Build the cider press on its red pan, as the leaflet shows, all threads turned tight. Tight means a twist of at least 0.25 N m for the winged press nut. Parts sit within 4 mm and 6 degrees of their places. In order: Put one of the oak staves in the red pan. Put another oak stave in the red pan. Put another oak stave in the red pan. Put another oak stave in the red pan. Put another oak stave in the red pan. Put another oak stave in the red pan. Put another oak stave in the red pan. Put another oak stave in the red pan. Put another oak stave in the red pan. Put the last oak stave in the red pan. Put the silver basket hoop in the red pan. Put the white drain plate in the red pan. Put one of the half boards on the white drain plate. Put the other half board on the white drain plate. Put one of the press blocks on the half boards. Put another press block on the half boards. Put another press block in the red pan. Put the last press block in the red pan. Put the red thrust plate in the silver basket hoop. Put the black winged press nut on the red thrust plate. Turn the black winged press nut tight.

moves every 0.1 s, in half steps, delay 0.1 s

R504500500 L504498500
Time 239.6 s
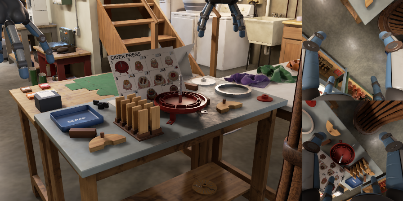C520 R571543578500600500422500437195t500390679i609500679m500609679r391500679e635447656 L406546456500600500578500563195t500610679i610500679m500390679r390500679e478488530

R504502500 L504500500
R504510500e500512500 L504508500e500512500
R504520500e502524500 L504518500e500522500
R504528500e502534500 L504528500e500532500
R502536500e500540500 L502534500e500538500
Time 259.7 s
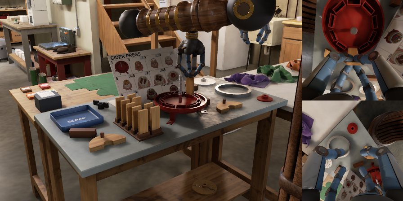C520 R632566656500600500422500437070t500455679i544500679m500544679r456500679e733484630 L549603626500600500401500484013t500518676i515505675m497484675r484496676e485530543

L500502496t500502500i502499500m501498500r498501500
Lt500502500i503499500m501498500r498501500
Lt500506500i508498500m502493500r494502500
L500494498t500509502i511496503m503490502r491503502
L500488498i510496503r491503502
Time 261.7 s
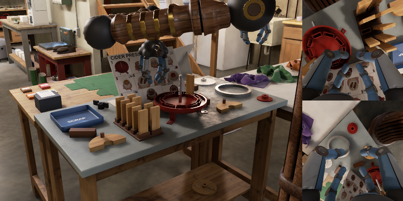C520 R632566656500600500422500437070t500455679i544500679m500544679r456500679e733484630 L500599593501600500452501413038t500529679i529500679m500471679r471500679e462531498

L422540444498460502500
L439536456498468500500e498522450
L458532471500476500500e499514466
L481518483
hold
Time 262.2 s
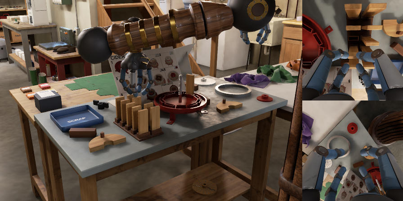C520 R632566656500600500422500437070t500455679i544500679m500544679r456500679e733484630 L483610581501600500481501402038t500529679i529500679m500471679r471500679e460538480

L500498498500500502500
hold
L502500498
L502506500
L502516500t500498500i497500500m500502500r502500500
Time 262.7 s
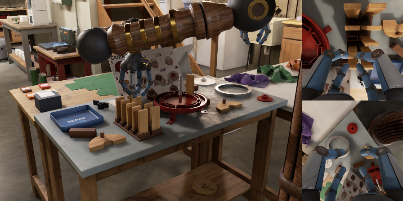C520 R632566656500600500422500437070t500455679i544500679m500544679r456500679e733484630 L483610581500600500481500402038t500529679i529500679m500471679r471500679e460538479

L502530498498500500500t500496500i495500500m500504500r505500500
L500538498t500493500i493500500m500507500r507500500
L500526498t500489500i489500500m500511500r511500500
Lt500496498i493500497m500506497r506500497
Lt500499500i498500500m500501500r502500500
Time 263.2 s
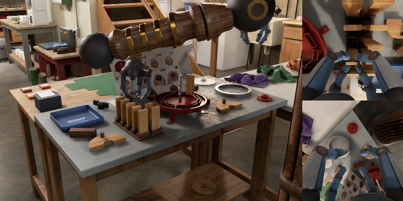C520 R632566656500600500422500437070t500455679i544500679m500544679r456500679e733484630 L483617582500600499481499402021t500520679i521500680m500479679r479500679e462542480

Lt500496498i494499497m501505497r506501497
Lt500488495i485499493m501515493r516501493
Lt500482490i475499485m501525486r525501485
Lt500482490i475499485m502525485r526502484
L500494498i479496487r524505485
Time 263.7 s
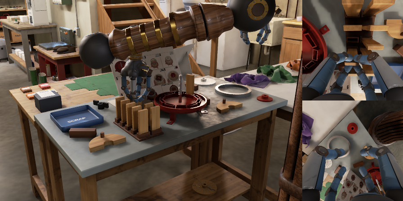C520 R632566656500600500422500437070t500455679i544500679m500544679r456500679e733484630 L483617581500600499481499402012t500516677i514504676m497484676r484496677e461542480

L500470498i482493489m505521487r523508486
L504442498502498500500i482492489
L522430494502490500500i482491489r522510486e492466505
L545432489500480500500
L573442486500470500500i482490489m506521487r522511486
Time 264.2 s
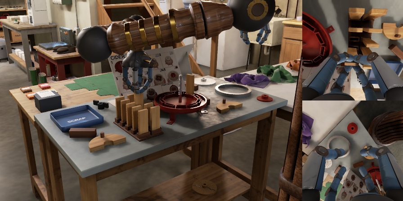C520 R632566656500600500422500437070t500455679i544500679m500544679r456500679e733484630 L487605581500600500487500401011t500515677i513504676m497484676r484496677e460537479

L597454485498462500500
L607464488498456500500t499484490i482489489r523513485
L612472494500454498500e510506555
L613478506500454498500t499484490i482487488m507521487r523514485e509488570
L612482520500452498500e513464589
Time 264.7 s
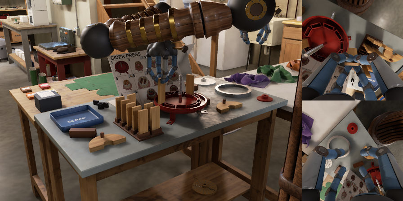C520 R632566656500600500422500437070t500455679i544500679m500544679r456500679e733484630 L515594579499600500526500404011t500516677i513504676m497484676r484496677e461536488

L605484538500450498500t499484490r523515485e524474605
L600486553500450498500t499484490i483486489m508521487r523516485e534494610
L591490567500450498500e545502613
L580492578500452498500t499484490i483485488r523517484e552502610
L573498585502456498500e556506600
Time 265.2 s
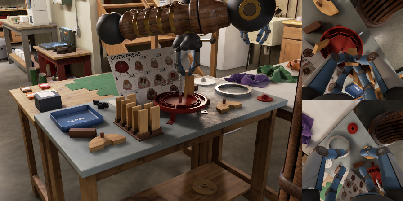C520 R632566656500600500422500437070t500455679i544500679m500544679r456500679e733484631 L542590594499600499568500427011t500516677i513504676m497484676r484496677e469531517

L565504585502458500500t499484490i483484489m509521487e559508592
L550516572502464500500t499484490i483483489e551514570
L536528553502474500500t499484490e540520547
L516534527504486500500t499484490i483483488e522518522
L502532506t498484490m510522486
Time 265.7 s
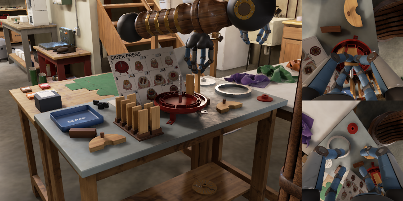C520 R632566657500600500422500437070t500455679i544500679m500544679r456500679e733484631 L557595614500600498588499453011t500515677i513503676m497484676r484496677e483534540

L496518496t498484490
Lt498484490
Lt498484490
Lt498484489
Lt498484489m511521486
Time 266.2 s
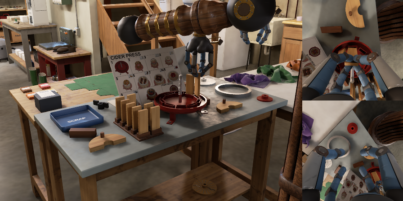C520 R632566656500600500422500437070t500455679i544500679m500544679r456500679e733484630 L557598614500600500588500453011t500515677i513503676m497484676r484496677e484536540

L502502496500498500500t498484490
L502506496500496500500t498484490
L500512496t498484490
L500516496t498484490m512522486
L500510496t498484490
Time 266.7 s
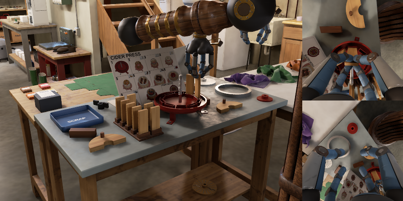C520 R632566656500600500422500437070t500455679i544500679m500544679r456500679e733484630 L557601614500600500589500455011t500515677i513503676m497484676r484496677e484537540

Lt498484490
Lt498484490
Lt498484490
L500500498t498488492i486492491m504517490r519509488
L500510498t499496498i495496498m503506497r506504497
L500520496t500501500i501500500m500499500r499500500
Lt500501500
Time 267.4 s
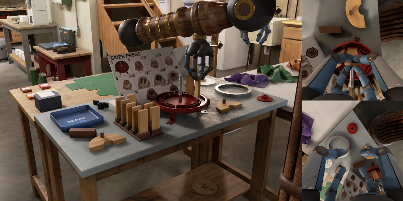C520 R632566656500600500422500437070t500455679i544500679m500544679r456500679e733484630 L557603614500600500589500455013t500516677i514504676m497484677r484496677e484538540

Lt500502500i502499500m501498500r498501500
Lt500502500i503499500m501498500
Lt500506500i508498500m502494500r494502500
L500494498t500510500i513496501m503489501r490504500
L500488498t500509501i512496502r490504501
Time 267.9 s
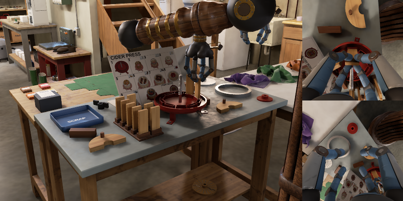C520 R632566656500600500422500437070t500455679i544500679m500544679r456500679e733484630 L557604614500600500589500455022t500522677i519504676m497479677r479496677e484540539

L500472496t500505501i507498502m502494501r494503501
L500452494m501498501r498501501e496474504
L491440489500508500500t500500501i501500501e490460501
L476438478500518500500r500500501
L453454457500530500500
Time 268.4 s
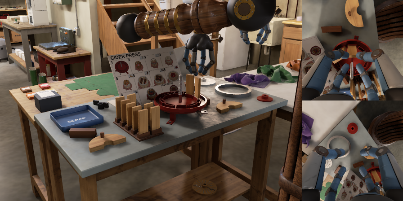C520 R632566656500600500422500437070t500455679i544500679m500544679r456500679e733484631 L555593613500600500587500451037t500529679i529501678m500471678r471500678e483534540

L433476439498540498500i500499500
L421498430498546498500e445498414
L416516426500550500500e449504406
L418528426500550500500e457508405
L420534428498548500500e460510401
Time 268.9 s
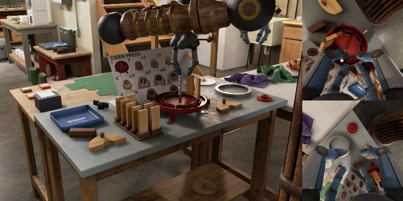C520 R632566656500600500422500437070t500455679i544500679m500544679r456500679e733484631 L536591595500600501559500420037t500528679i529500679m500471678r471500679e469531519

L421534430498548502500e466510400
L421536430498548502500e472508400
L421538430498548500500e476504395
L421538430500548500500e482500395
L423536430500546500500
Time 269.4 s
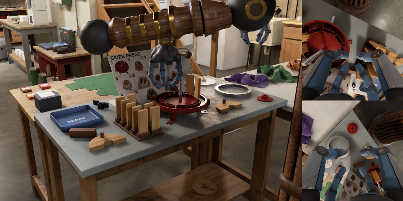C520 R632566656500600500422500437070t500455679i544500679m500544679r456500679e733484630 L513602576500600500516500401037t500528679i529500679m500471678r471500679e461534489

L427534433498544500500
L440528446498536502500
L457520461500526502500
L478510480500514500500
hold
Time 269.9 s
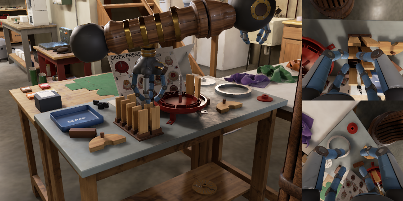C520 R632566656500600500422500437070t500455679i544500679m500544679r456500679e733484630 L497610562500600500482500402037t500528679i529500679m500471678r471500679e459534465

hold
L502498498
hold
hold
L500506496
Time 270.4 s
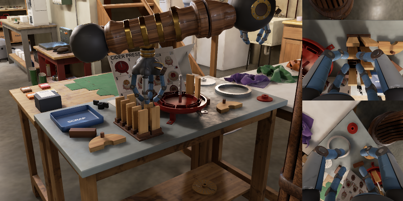C520 R632566656500600500422500437070t500455679i544500679m500544679r456500679e733484631 L497610562500600500482500402037t500528679i529500679m500471678r471500679e460534464

L500514496500502502500t500497500i498500500m500502500r503500500
L500528498t500496500i495500500m500504500r504500500e502512506
L502538498t500494500i493500500m500507500r507500500e502514504
L502526498t500495500i489500500m500511500r511500500
Lt500495500i495500500r506500500
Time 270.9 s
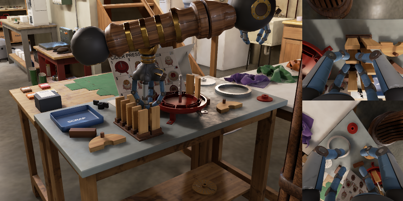C520 R632566656500600500422500437070t500455679i544500679m500544679r456500679e733484631 L497617561500600499481499402028t500524679i524500679m500476679r476500679e460536464

Lt500494500i494500500m500505500r506500499
Lt500496498i495500497m501504498r506501497
L500500498t500490494i484499491m501514492r517501491
Lt500485490i475499484m501524484r526501484
Lt500483489i474498484m501526483r527502482
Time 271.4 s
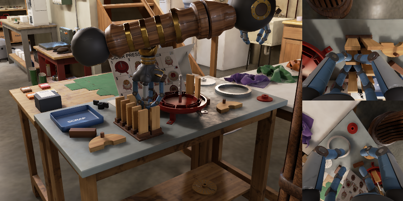C520 R632566656500600500422500437070t500455679i544500679m500544679r456500679e733484630 L497617561499600500481500402016t500518678i517502678m498483678r483498678e460537464

L500494498i478495486m504523485r524505484
L502468498i481491488m504522486r523508485
L502442502
L505430518500504500500i481490488r523509485
L511430543500512500500
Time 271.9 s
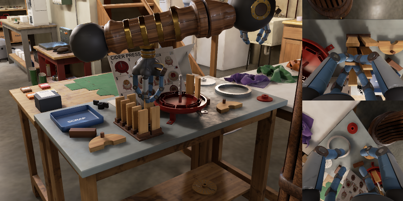C520 R632566656500600500422500437070t500455679i544500679m500544679r456500679e733484630 L497608562499600500481500402012t500517677i513505676m497485676r485496677e459534465

L520442573500518500500i481488488m505522486r523511485e497466589
L527456598500522500500e502470612
L534468608500524500500i482487488r523512485e511480622
L540478607500524500500e519484621
L548482605502526500500i482485488m506522486r523513484e527488618
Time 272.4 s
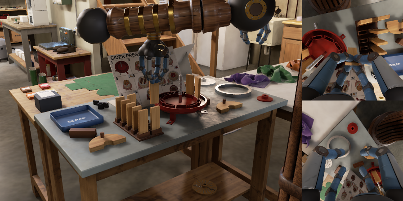C520 R632566657500600500422500437070t500455679i544500679m500544679r456500679e733484631 L504596587500600499462499407012t500517677i513505676m497485676r485496677e459525489

L556486602502526500500e535494616
L563488596502526500500t499486491i482484488r523515484e540496609
L569492593502526500500e546496605
L575496589504524500500i482483488m507522486r524516484e552494602
L578498582504524500500
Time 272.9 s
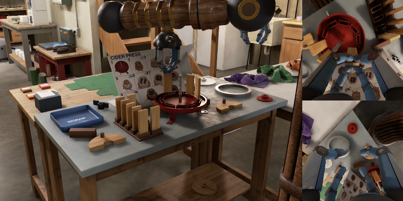C520 R632566656500600500422500437070t500455679i544500679m500544679r456500679e733484630 L521593616500600499440499420012t500517677i513504676m497485676r485496677e469522522

L569504567502522502500
L554514550502516502500t499486491r524517483
L528524524502508500500
L506528504e509516507
L498518494t499485491m508522485e500506498
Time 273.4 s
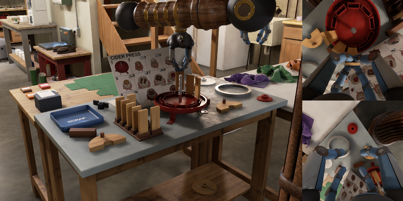C520 R632566657500600500422500437070t500455679i544500679m500544679r456500679e733484630 L536597631500600499429499430012t500517677i513504676m497485676r485496677e482524541

hold
L500498496502500500500
hold
L500500498t499485491m509522485
L500502498500496500500t499485491
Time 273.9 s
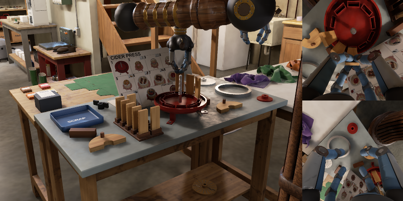C520 R632566656500600500422500437070t500455679i544500679m500544679r456500679e733484630 L535598630500600500429500430012t500517677i513504676m497485676r485496677e482524540

L498504500500494500500t499485491
L498506500t499485491
L500506498500498500500t499485491m510522485
L500508496t498485491i482482488
L500510496t498485491
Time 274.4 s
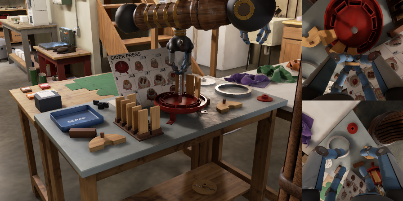C520 R632566656500600500422500437070t500455679i544500679m500544679r456500679e733484630 L535600631500600500431500427012t500517677i513504676m498485676r485496677e482525541

L500506496t498485491
Lt498485491
Lt498485491
Lt498485491m511522485
L500502496t499489494i485491491m504517490r520509488
L500510496t500496498i495496498m503506497r506504497
L500518498t500501500i501500500m500499500r499500500
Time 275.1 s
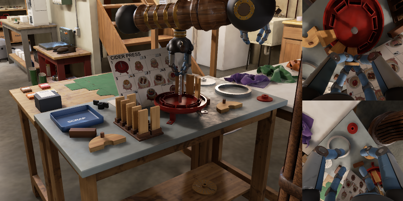C520 R632566656500600500422500437070t500455679i544500679m500544679r456500679e733484630 L535602631500600500431500427012t500517677i514504676m498485676r485496677e482527541

L500512498t500501500m500499500
Lt500502500i502499500m500498500r498501500
Lt500502500i503498500m501498500
Lt500506500i508498501m501494500r492502500
L500494496t500510500i513496501m503490500r488504500
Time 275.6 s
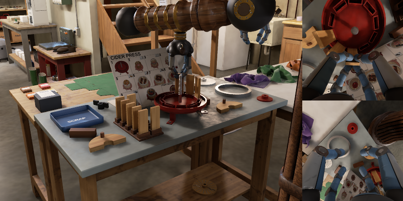C520 R632566656500600500422500437070t500455679i544500679m500544679r456500679e733484630 L535604631500600500431500427018t500520677i516505676m497482677r482495678e482528541

L500488496t500509501i512496502m502491501r488504501
L500470498t500504501i507497502m502494502r494503501
L496454494502498500500e496472500
L472456478500492500500
L445466460500484500500
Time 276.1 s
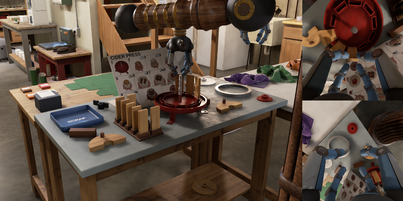C520 R632566656500600500422500437070t500455679i544500679m500544679r456500679e733484630 L535599631500600500432500427037t500529678i529501679m500472679r471500678e481525540

L417486442500478500500
L401506431500474500500e450508418
L394518428500472498500e451510409
L396522428500472498500e457512409
L398526429498472500500e465518412
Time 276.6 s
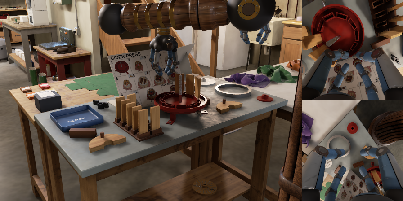C520 R632566656500600500422500437070t500455679i544500679m500544679r456500679e733484630 L512596615500600501449501414037t500528678i529501679m500472679r471500678e469524519

L398528429498472502500e471518414
L399532431500472500500e478518419
L403534435500472500500e482516423
L424534446500478500500
L447532460498486500500
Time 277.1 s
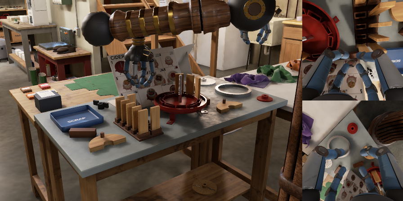C520 R632566656500600500422500437070t500455679i544500679m500544679r456500679e733484630 L484605596500600501474501403037t500528678i529501679m500472679r471500678e461529494

L472518480498492502500
L494504494
hold
hold
hold
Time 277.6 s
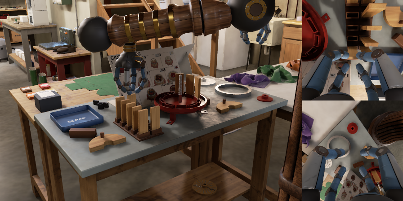C520 R632566656500600500422500437070t500455679i544500679m500544679r456500679e733484630 L477610591500600500481500402037t500528678i529501679m500472679r471500678e460532488

hold
L500506496
L500516496502498498500t500498500i498499500m500503500r502500500
L500530498t500496500i496499500m500504500r504500500
L500538498t500494500i493500500m500506500r507500500
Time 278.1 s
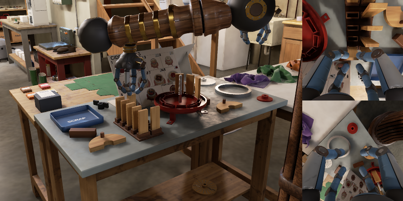C520 R632566656500600500422500437070t500455679i544500679m500544679r456500679e733484630 L477612591500600500482500402036t500528678i528500679m500472679r471500678e460533488

L500526496t500490501i489500500m500510500r511500500
L500508496t500498499i496500498m500505498r504500498
Lt500492496i487500493m500514493r513500494
Lt500486491i479500487m501522486r521501487
Lt500482490i475499485m501525485r524501486
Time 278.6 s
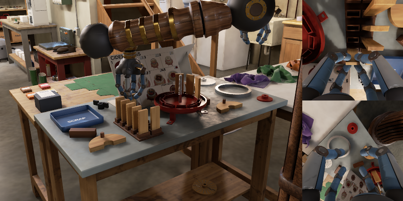C520 R632566656500600500422500437070t500455679i544500679m500544679r456500679e733484630 L477617591500600501482501402020t500521678i520501677m499481678r480500677e461536488

L500492498i479496487m503521487r520503487
L500468498i483493489m504520488r519506488e496478506
L504442498i484491490m505520488r519508488e494464506
L523430492500494500500e494464504
L547430488500488500500i484490490r519509488
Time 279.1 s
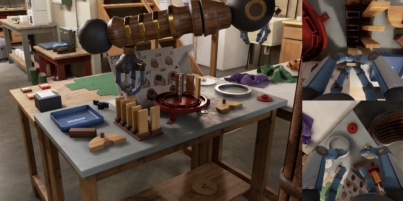C520 R632566656500600500422500437070t500455679i544500679m500544679r456500679e733484630 L477611591500600501482501402012t500517676i514505675m497485676r485496675e460532488

L577442486500480500500
L603454482500476500500i484489490m506520488r519511488
L615468485498474500500e505494534
L620478491498472498500i484488490r519512488e510498549
L622484499500472498500e515506561
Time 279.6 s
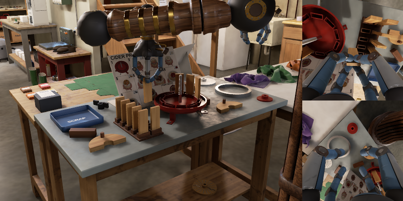C520 R632566656500600500422500437070t500455679i544500679m500544679r456500679e733484630 L500596588499600501502501400012t500517676i514505675m497485676r485496675e460527491

L623488507500472498500i484486490m507520488r519513488e520508573
L619492515500472498500e526510584
L618492523500474498500t499486491i484485490r519515487e533510592
L617494529500474498500e542508599
L613498534500474498500e550510601
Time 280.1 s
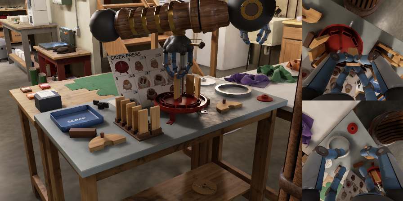C520 R632566656500600500422500437070t500455679i544500679m500544679r456500679e733484630 L533593592499600501528501404012t500517676i514504675m497485676r484497676e466528512

L595506531500478498500t499486491i484484490m508520488r519516487e548516585
L572514527500482498500e541518563
L539522513502490498500t499485491i484483489m509520487r519517487e524518532
L510526501
L498518494502500500500
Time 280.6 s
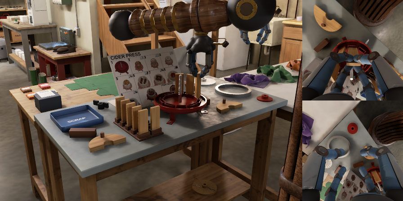C520 R632566657500600500422500437070t500455679i544500679m500544679r456500679e733484631 L556596600500600500546500411012t500517676i514504675m497485676r484497676e477531532

hold
hold
hold
L500502502t499485491m510520487
L500506504t499485490m511520487
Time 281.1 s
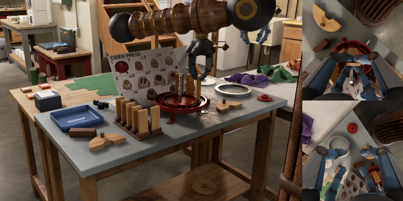C520 R632566656500600500422500437070t500455679i544500679m500544679r456500679e733484630 L556598600500600500546501411012t500517676i514504675m497485676r484497676e477533532

L500508500t499485490
L500508496t499485490
L500508496t499485491
L502510496t499485491m512520487
Lt499485491
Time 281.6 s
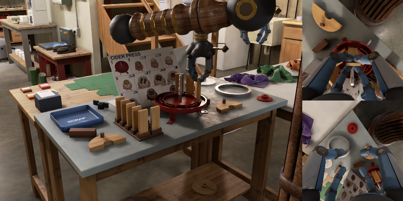C520 R632566656500600500422500437070t500455679i544500679m500544679r456500679e733484631 L556601601500600500546501411012t500517676i514504675m497485676r484497676e478534532

L500502498t498485490
Lt498485490
Lt498485490
L500500496t499488493i487491492m504516490r516508490
L500510496t500496498i496496498m503505497r505504497
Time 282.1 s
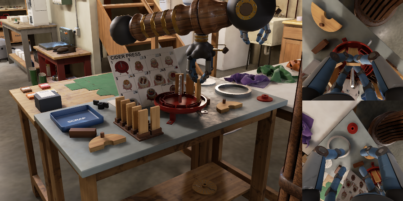C520 R632566656500600500422500437070t500455679i544500679m500544679r456500679e733484631 L556602601500600500546501411012t500517676i514504675m497485676r484497676e478535532

L500518496t500501500i501500500m500499500r499500500
Lt500501500
Lt500502500i502499500m501498500r498501500
Lt500502500i503499500m501498500r498501500
Lt500506500i508498501m502492500r494502500
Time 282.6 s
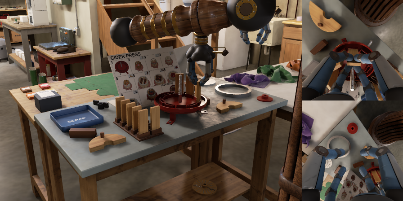C520 R632566656500600500422500437070t500455679i544500679m500544679r456500679e733484631 L556605601500600500546501411017t500520677i516505675m497483677r482496676e478536532

L500496498t500509501i511496502m503489501r491503501
L500490498t500508502i510496503m502491502r491503502
L500470496t500504501
L496450494t500501501r497501502e494470502
L480452479500506500500m501499501e483466485
